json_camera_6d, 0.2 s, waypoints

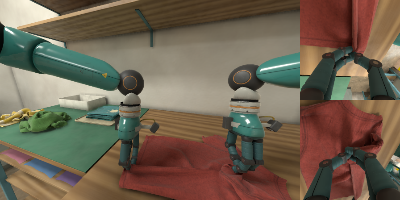R 243 179 271, -3 100 5, -9 4 -99, 0, tips 0 -5 144, 12 -4 143, -12 5 146. L -62 188 296, -4 99 11, -13 10 -99, 0, tips 0 6 143, 12 0 145, -12 3 143. Base. Head 18 14. Camera 288, 0 -97 -25
{"right": {"position": [0.243, 0.179, 0.271], "rotation": [0.995, 0.030, -0.093, -0.094, 0.044, -0.995], "gripper": 0.000, "thumb": [0.000, -0.005, 0.144], "index": [0.012, -0.004, 0.143], "middle": [-0.012, 0.005, 0.146]}, "left": {"position": [-0.062, 0.188, 0.296], "rotation": [0.991, 0.056, -0.121, -0.126, 0.104, -0.987], "gripper": 0.000, "thumb": [0.000, 0.006, 0.143], "index": [0.012, 0.000, 0.145], "middle": [-0.012, 0.003, 0.143]}, "base": [0.000, 0.000, 0.000], "head": [0.305, 0.247]}

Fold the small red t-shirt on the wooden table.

{"right": {"position": [0.236, 0.162, 0.260], "rotation": [0.986, 0.039, -0.162, -0.165, 0.113, -0.980], "gripper": 0.000, "thumb": [0.000, 0.017, 0.130], "index": [0.012, -0.016, 0.136], "middle": [-0.012, -0.016, 0.135]}, "left": {"position": [-0.063, 0.182, 0.291], "rotation": [0.991, 0.053, -0.120, -0.127, 0.148, -0.981], "gripper": 0.000, "thumb": [0.000, -0.015, 0.130], "index": [0.012, 0.017, 0.135], "middle": [-0.012, 0.016, 0.135]}, "base": [0.000, 0.000, 0.000], "head": [0.305, 0.247]}
